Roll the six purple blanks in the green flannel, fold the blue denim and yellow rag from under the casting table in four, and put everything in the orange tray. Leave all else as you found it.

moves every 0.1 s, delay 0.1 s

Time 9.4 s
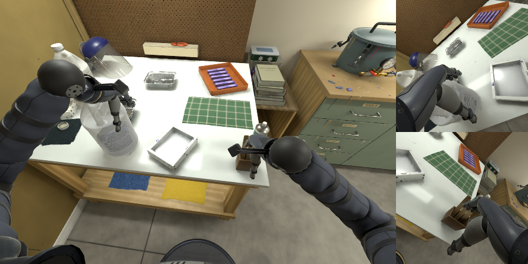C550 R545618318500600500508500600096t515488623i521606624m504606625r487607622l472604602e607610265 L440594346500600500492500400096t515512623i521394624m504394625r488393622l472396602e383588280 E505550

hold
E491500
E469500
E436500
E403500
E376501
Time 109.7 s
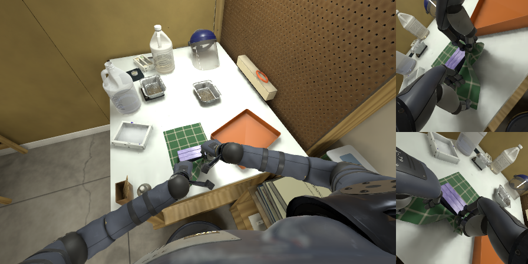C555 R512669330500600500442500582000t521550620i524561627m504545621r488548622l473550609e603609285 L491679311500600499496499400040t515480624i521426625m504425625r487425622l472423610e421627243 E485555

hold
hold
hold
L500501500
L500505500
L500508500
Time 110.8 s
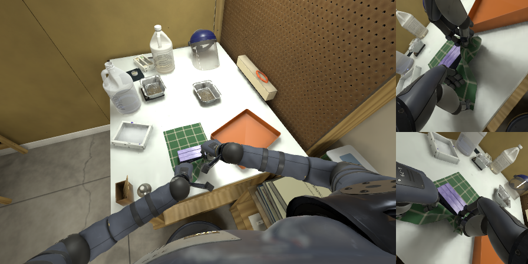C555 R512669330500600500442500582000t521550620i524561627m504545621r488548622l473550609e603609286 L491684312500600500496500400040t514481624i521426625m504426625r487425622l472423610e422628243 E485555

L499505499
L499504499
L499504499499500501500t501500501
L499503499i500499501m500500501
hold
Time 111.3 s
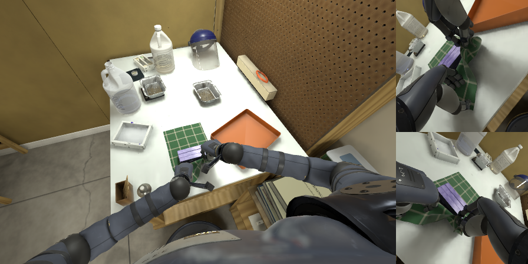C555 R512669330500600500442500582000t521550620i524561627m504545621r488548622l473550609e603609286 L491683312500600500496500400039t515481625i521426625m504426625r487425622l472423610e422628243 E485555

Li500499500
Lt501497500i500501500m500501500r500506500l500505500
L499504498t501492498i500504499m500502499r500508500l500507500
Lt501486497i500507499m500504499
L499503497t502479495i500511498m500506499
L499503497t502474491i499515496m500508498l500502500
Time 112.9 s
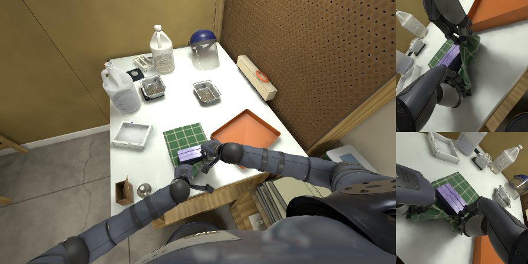C555 R512669330500600500442500581000t521550620i524561627m504545621r488548622l473550609e603609286 L491684310500600500496500400000t517453619i521440624m504442623r487441622l472439610e421628241 E485555

L499505496t502483491i499516494m500505499
L499505496i499517494
L498505495t503482491i499518494m501505499r500502500l500502500
hold
L499505496i499519493r500502500
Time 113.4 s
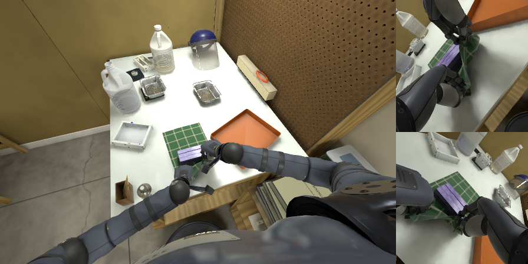C555 R512669330500600500442500581000t521550620i525561627m504545621r488548622l473550609e603609285 L491683309500600500496500400000t516452619i520440625m504444623r487444622l472442610e421628241 E485555

Lt503480490i500520493m500506498r500502500l500502500
L498504498i500520492r500502500
hold
Lt502479489i498521492m500506498r500502500l500502500
L500504498i497521492
Lm501506497
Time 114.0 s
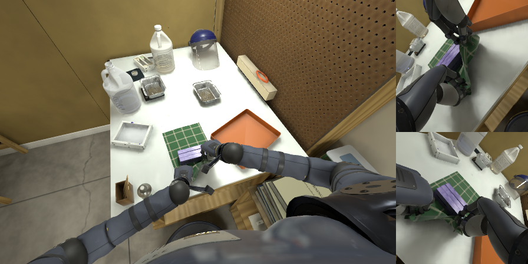C555 R512669330500600500442500581000t521550620i525561627m504545621r488548622l473550609e603609286 L491683309500600500496500400000t517451620i524441626m504446624r487447622l472445610e421628241 E485555

Li496521492r500502499l500501500
Lt504479488i498522491m501507497
hold
Lr500501500l501501500
hold
L498503498
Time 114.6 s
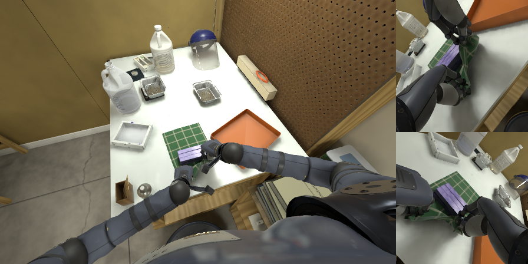C555 R512669330500600500442500581000t521550620i525561627m504545621r488548622l473550609e603609286 L491683309500600500496500400000t517451620i525442626m504446624r487449621l472447610e421628241 E485555

R500499500500499500500 L497500499
L496497500499501500500
R500499500500499500500 L495493501499502500500
R500499500499498500500 L494490503
R500499500499497500500 L494489504500502500500
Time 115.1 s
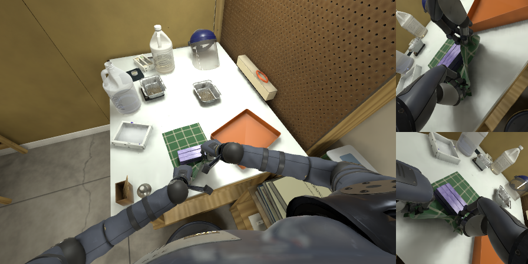C555 R512668330500600500441500580000t521550620i525561627m504545621r488548622l473550609e603608286 L489681309500600499494499400000t517451620i525442626m504446624r487449622l473447610e419627241 E485555

R500499501 L494489505500503500500
R499499501500498500500 L494489506500503500500
R499498501500497500500 L493489508
R499498501 L493490508500502500500
R499499502500498500500 L493491508500503500500t503478488
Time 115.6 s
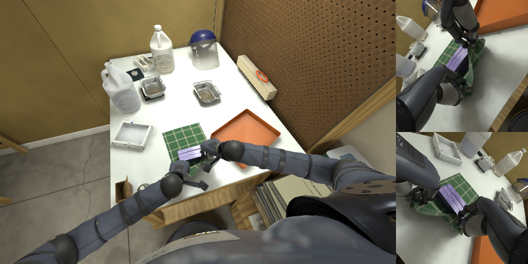C555 R512668330500600500437500577000t521550620i525561627m504545621r488548622l473550609e604607287 L486675312500600499490499400000t517451620i525442626m504446624r487449622l473447610e415625243 E485555

R499499502500498500500 L493492509
R499499502500497500500 L493492510500502500500
R499499503 L493493510499502500500r500501500l500501500
R499498505499498500500 L494493510i495522491m501508496
R498497507498498499500 L494494511498501500500
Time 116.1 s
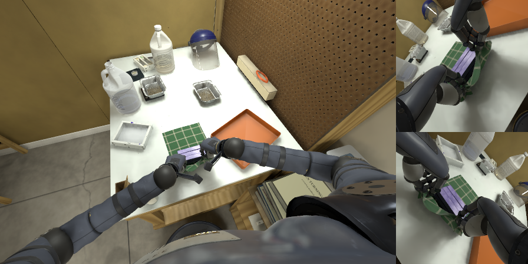C555 R512667332500600499434501575000t521550620i525561627m504545621r488548622l473550609e604606289 L482671317500600498486498401000t517451620i525441626m504446624r487449622l473448610e412623247 E485555

R497498508498499498500 L494494512497500501500
R496498508498499498500 L494494512e498494513
R497498508498499498500 L495495512498500500500t503477487
R498498509498499498500 L494496512497500500500
R497499509498499498500 L495497513497500500500
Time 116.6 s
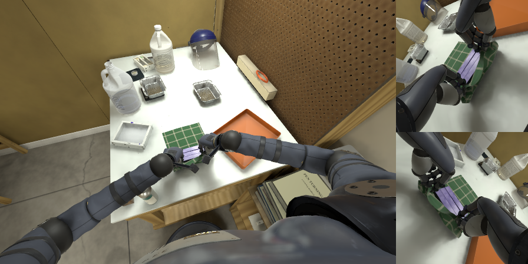C555 R510666336504600496432506573000t521550620i525561627m504545621r488548622l473550609e600605294 L479668323499600494486494401000t517451621i525441626m504446625r487450622l473448610e411619253 E485555

R497500510498499498500 L495500513497500501500
R496501511498499498500 L495501514497500501500
R496503513498500498500 L496502513497500501500
R496504513497500498500e489498512 L496503513496500500500
R496504512497500497500 L496504513496500500500
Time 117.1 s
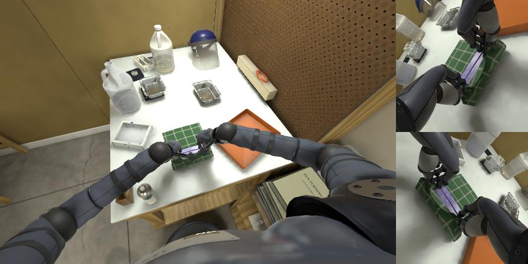C555 R508666342507599492432511572000t521550620i525561627m504545621r488548622l473550609e595605299 L477668330498599488486488402000t517451621i525441626m504446625r487450622l473448610e413617259 E485555

R496504512498500497500 L496504513496500501500
R495505512497500497500 L496505513496500501500
R496506511497500497500 L496505511497500501500
R497506509498500498500 L497505509497500500500
R498506507498500498500 L498504507497500500500
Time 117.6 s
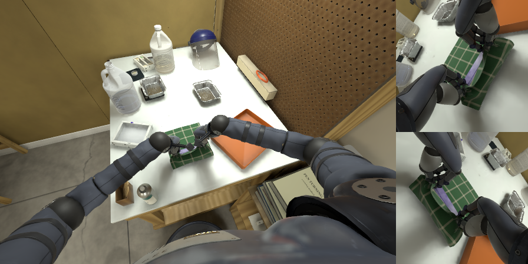C555 R506669348513598486432519571000t520551620i525561627m504545621r488548622l473550609e589605304 L475671336497598481486481403000t517451621i525441626m504446625r487450622l473448610e416615264 E485555

R498504505 L498504505
R499502503
hold
L500500500
hold
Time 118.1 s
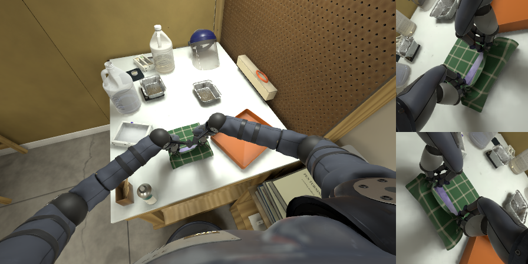C555 R506671350514598485433521571000t520551620i525561627m504545621r488548622l473550609e587605305 L474672338497598479486478403000t517451621i525441626m504446625r487450622l473448610e417615265 E485555

hold
R499500501t499520489i495475490m500501500r500501500l500501500 L501497504501500500500t502480488i495521491m500507496
R499500502501500501500t497508496i496483493m500505502r500504500l499504500 L502495507502501500500t501492496i496515494m500503498r500496500l499496500
R499499503502500502500t496490503i497495497m500512504r500506499l499508500 L502495507503501500500t499509502i497503498m500496500r500492500l498490500
R499499502t496485504i499497498m500512504r500507499l499511501 L500498504503500500500t499514504i498500499m500495501l499491500
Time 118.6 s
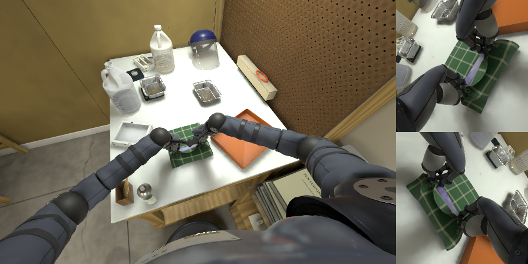C555 R506671350513598486432519571000t519551620i522561627m504546621r488550622l472552609e587605304 L475671340497598481485480403000t516451621i523441626m504446624r487448621l473446610e417615266 E485555

R499499502502500501500t495477505i498501498m500517504r500511500l500512500 L500500502t499521504i497495499m500490501r500492500l499491500
R498500502502500501500t496482503i499501499m500511502r500508501l500506500 L500500502502500499500t500517503i498496500m500494501l501496500
R498500502502500502500t499488501i500506500m500509501r500510501l501506499 L500499503503500499500i500493500m500493500r500492500l501494500
R498500502502500502500t500498500i500503500m500502500r500505500 L500500503503500500500t500502500i501497500m500497500r500495500
R499500502502501502500t501498500i500506501m500503500r500506500l501506500 L500500503502500500500t500502500i501495500m500496500r500494500l500494500
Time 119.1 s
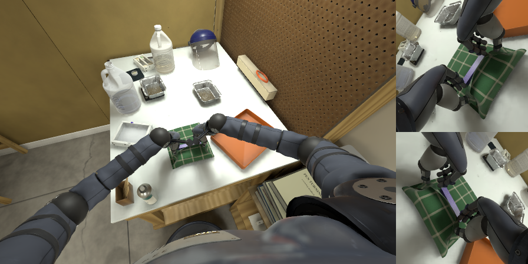C555 R505671351510599489432515572021t514527625i521563625m504565626r488563622l472565609e587606304 L474671342498599485485485402021t515473625i521436625m504436625r487437621l472435610e417615266 E485555

R499500502i500504500 L501501502502500500500r500496500
R499500502502500501500t500496500i500505500m500504500r500505500l500505500 L500501502502500500500t500504500i500496500m500496500r500496500l500496500
R498501502502499502500 L500501503502500499500r500497500
R497501504 L499500505502500499500t500502500
R497501507501500501500 L498501507502500500500
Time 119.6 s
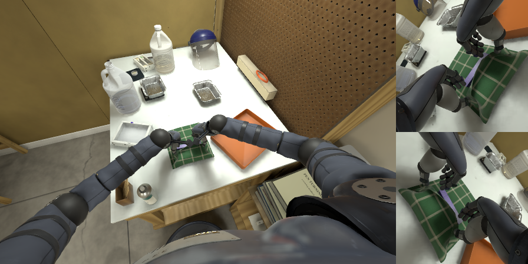C555 R504671353507599492431511572029t515524625i521569625m504569626r488570622l473571609e587606303 L475671344498599489485489402029t515476625i521431625m504431625r487431621l473429610e417615265 E485555

R497501508 L498501508
R497501508501500501500 L498501508501500500500
R497501508 L498501509
R496501508501500501500 L498502509502500500500
R497501508 L498501509
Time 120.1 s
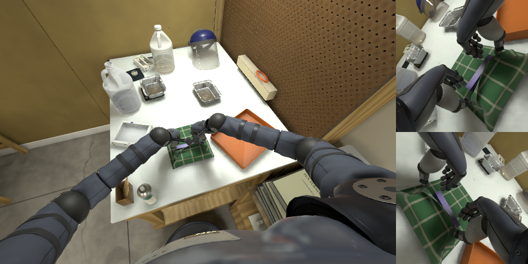C555 R502672357506600493431509572030t515524625i521569625m504569626r488570622l473572609e585607304 L473672348498600491485491402030t515476625i521431625m504430625r487430621l473429610e418615267 E485555

R497502508501500501500 L498502508e500496505
R497504507 L498503507501500499500
R498506505501500501500 L499506505
R498506504 L499507504502500500500
R499506503501500501500 L499506503
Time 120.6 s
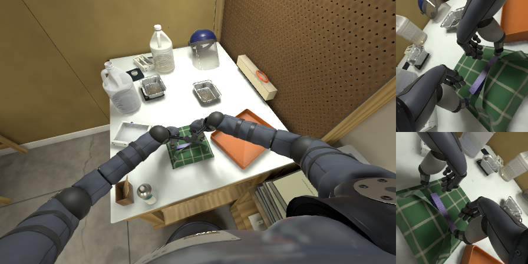C555 R501674361505600495431507572030t515524625i521569625m504569626r488570622l473572609e582607305 L473674352499600493485493401030t515476625i521431625m504430625r487430621l473429610e419614268 E485555

R499504502 L500504502
R500502501501500500500
hold
hold
R501496500497501501500t500499500i500502500m500502500r500501500l500502500 L499496500498499498500t500502500i500498500m500498500r500498500l500498500
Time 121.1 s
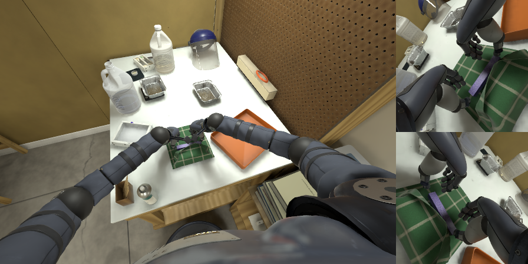C555 R500675362504600496431505572030t515524625i521569625m504569626r488570622l473572609e582608305 L473675353499600494485494401030t515476625i521431625m504430625r487430621l473429610e420614269 E485555

R501492500494501501500t500497500i500503500m500503500r500503500l500503500 L500492500497499495500t500503500i500496500m500497500r500497500l500496500
R502490501494501501500t500496500i500504500m500504500r500504500l500504500 L500489501496499495500t500504500i500496500m500496500r500496500l500495500
R502490501494501501500 L501490501495500495500
R503490501493501502500t501495500i500504500m500505500r500504500l500504500 L501490501495500495500t500504500i500496500m500496500r500496500l500496499
R503491501493500502500t501497500m500503500 L501491500496499495500
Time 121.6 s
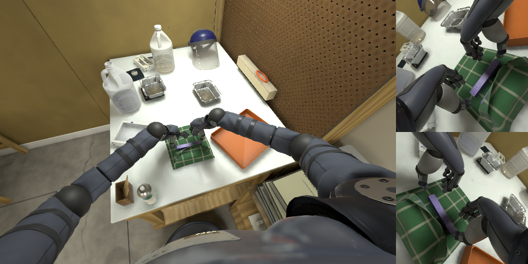C555 R501671362502599486432511573038t514520625i521573625m504573626r488574622l473576609e582605307 L473671353507599488485489402038t515480625i521427625m504426625r487426622l473424610e418612270 E485555

R502495499494500500500t500495500i500505500m500505500r500505500l500505500 L501495499496499496500t500505500i500495500m500495500r500495500l500495500
R501499498495500499500t500497500i500503500m500502500r500503500l500503500 L501499498496500498500t500503500i500498500m500498500r500497500l500498500
R500501498496501499500t500495500i500505500m500505500r500505500l500505500 L500501498496500499500t500506500i500495500m500495500r500495500l500496500
R500502499496501499500t500497500i500503500m500503500r500503500l500503500 L500502498495499499500t500503500i500497500m500497500r500497500l500498500
R501502499496501498500t500494500i500505500m500506500r500506500l500506500 L501502498495499498500t500506500i500494500m500494500r500495500l500494500
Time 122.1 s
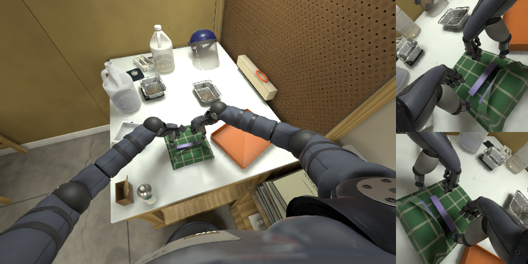C555 R502669361502597477433518572050t515514625i521579625m504579626r488580622l472582609e581604309 L474669352512597480486482403050t515486625i521421625m504421625r487420622l473418609e419611272 E485555

R501502498496500498500t500497500i500503500m500503500r500503500l500502500 L501502498496500498500t501503500i500497500m500497500r500497500l500497500
R500502497495500499500t500494500i500506500m500506500r500505500l501503500 L500502498496500499500t501506500i500495500m500495500r500495500l500496500
R500502498495500499500t500497500i500503500m500503500l500502500 L500502498496499499500t500503500
R501501499496501499500t500494500i500506500m500505500r500506500l500504500 L500501498495499499500t500506500i500494500m500495500r500494500l501497500
R501501499496501498500m500504500l500502500e497496504 L500501499496500499500t500504500i500496500r500496500l501499500
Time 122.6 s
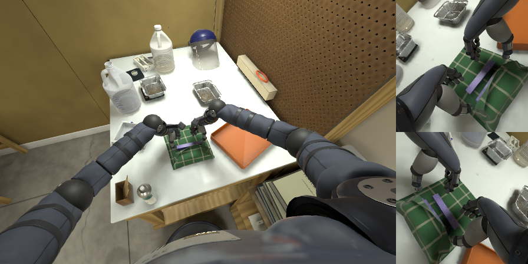C555 R502670360504595468434526570062t515508625i521586625m504586626r488586622l473588609e579604310 L474670351515595472486474404062t515492625i521414625m504414625r487414622l472412609e420611273 E485555

R501502498496501498500t500494500i500505500m500506500r500505500l500504499 L500501499496500499500t500506500i500495500m500495500r500495500l500497499
R501502498496500499500i500504500r500504500l500505498 L500502498496499499500m500496500r500496500l499495498
R501502498496500499500t500495500i500505500m500505500r500505500l500506498 L500502498496499498500t500505500i500495500m500494500r500495500l499494498
R501501499496501499500t500495500i500505500m500504500r500505500l500505498 L500502498495499498500t500504500i500496500r500496500l500495498
R500501498495501499500t500495500i500504500m500505500r500505500l500505498 L500501498495500499500t500505500i500495500m500495500r500495500l500496499
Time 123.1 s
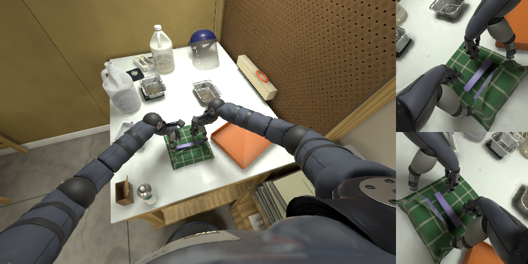C555 R503671359506592462435533569077t515501625i521593626m504593626r487594622l473594607e577603312 L474671350517592465486467407077t515499625i521407625m504407625r487407622l472406607e422610275 E485555

R500502498496500499500t500495500i500505500m500505500r500505500l500504498 L501502498496500499500t500505500i500495500m500496500r500495500l500496498
R501503498498500499500 L501503498t500504500m500496500
R502505497499500499500t500496500i500504500m500504500r500504500l500504498 L500505497t500504500i499496500m501495500r500496500l500496498
R502505497 L500505496t500503500
R501505497t501496499i500504499m500504499r500504500l499505497 L500505496t500504499i500496500m500495500r500496500l499494497
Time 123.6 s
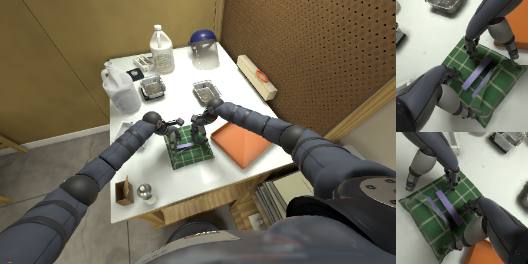C555 R503673357507590457436538567091t514493625i521600625m504600626r487600622l473598605e575603312 L474673348519590461486463408091t515506625i521400625m504400626r487400622l473402606e423610275 E485555

R501505497i500502500 L501505497m500497500
R501505497t500496499i500504499m500505500r500504500l499503498 L501505497t500504499i500496499m500496500r500495500l500496498
R501505497m500503500 L501505497
R501505497 L500505497
R502503496 L500503496
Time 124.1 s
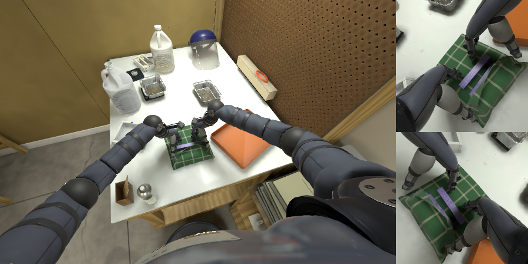C555 R504676356507590457436538567096t515489623i521604625m504605625r487606622l472600605e576604311 L475676347519590461486463408096t515511623i521395624m504395626r487394622l472397603e423611273 E485555

R502501495 L501501495
R502500494 L502500494
R502499494 L502500494
R502499494 L502500494
R501500494 L502500494
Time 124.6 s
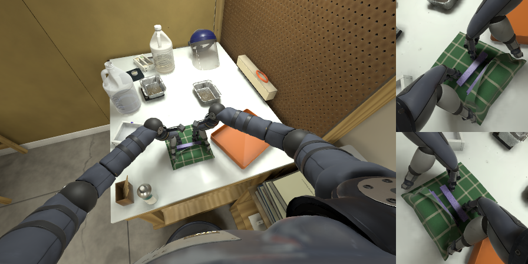C555 R505676353507590457436537568096t515489623i521604625m504605625r487606622l472600605e578605309 L475676344519590461486463408096t515512623i521395624m504395626r487394622l472396603e422613272 E485555

R501500494 L502500494
R502500495 L501500494
R502500495 L501499494
R502500494 L502500494
R502500494 L502500495
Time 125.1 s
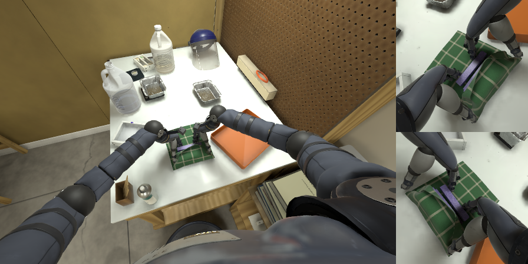C555 R506676350507590457436537568096t515489623i521604625m504605625r487606622l472600605e581605308 L476676341519590461486463408096t515512623i521395624m504395626r487394622l472396603e421614269 E485555

R501500495 L502500495
R501500497
R500500498
hold
Ri500502499
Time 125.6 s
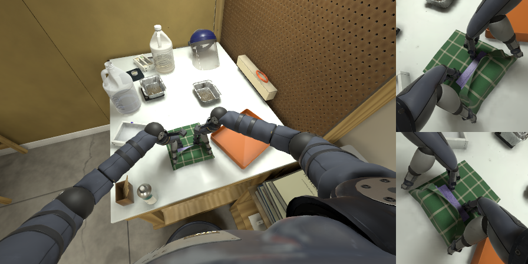C555 R506676348507590457436537568096t515489623i521604625m504605625r487606622l472600605e582605307 L477676339519590461486463408096t515512623i521395624m504395626r487394622l472396603e420614269 E485555

Lt500499500i500501500m500501499r501501500l500501500
R500499499504500502500 L500499498504500501500e494500496
R500499498508501504500 L501499497509499501500e490503490
R501499497510501505500 L501499496511499501500m500499500l499499500
R500499497510500506500i500503499 L501499497511499501500t500501500i500499500
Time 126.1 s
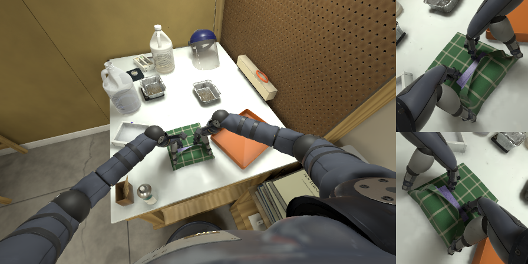C555 R506676348503594466436528571096t515489623i521602625m504605625r487606622l472600604e586606304 L477676339518594471487473405096t515510623i521396624m504396625r488395622l472397603e417615265 E485555

R501500497510500506500 L500499498511499502500l500499500
R500501497510501505500 L501500497511499502500
R500501499510501504500 L500501498510499502500
R500502499509501503500 L500502499509499502500
R500503499509502503500 L500503499509499502500
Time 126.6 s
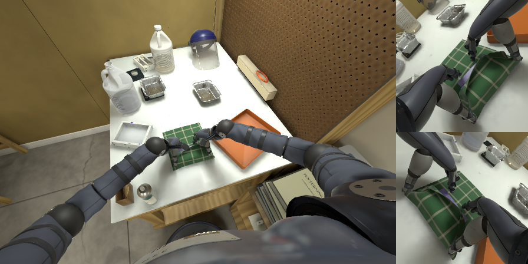C555 R506677348494598483435509575096t515489623i521603625m504605625r487606622l472600604e592608298 L477677339515598489490491401096t515511623i521395624m504395625r488395622l472396602e415619258 E485555

R500503499508502503500 L500503499509499502500
R500502499508501503500 L500503499509498502500
R500502500508501503500e505504490 L500502500508498502500
R499502503505501502500 L499502503505499502500
R497501508 L497501508
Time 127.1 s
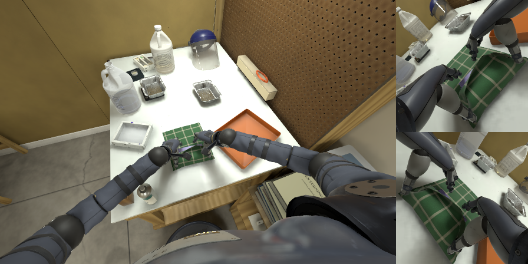C555 R505678349489599497436495577096t515489623i521603625m504605625r487606622l472600604e594611293 L477678340511599504492505400096t515511623i521395624m504395625r488395622l472396602e416622253 E485555

R496501511 L496501511
R496501512500500500500 L496501512
R497501511 L497501511
R497501510 L497500510
R497500509 L497501510
